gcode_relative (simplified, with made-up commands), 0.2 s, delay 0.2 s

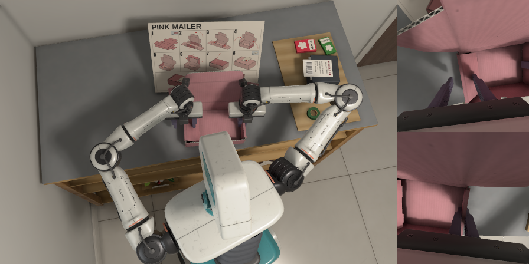R 318 -256 23, 0 0 -100, -42 -91 0, 9. L 406 -49 62, 0 0 -100, -43 -90 0, 60. Base. Camera -39 131 1373, 28 -15 -95, -47 -88 0

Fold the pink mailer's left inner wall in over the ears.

T1 G91 G1 X0.0 Y0.0 Z0.0 A0.0 B0.0 C0.0 S0.0
T2 G91 G1 X0.0 Y0.1 Z-10.8 A0.2 B-0.1 C0.0 S59.8
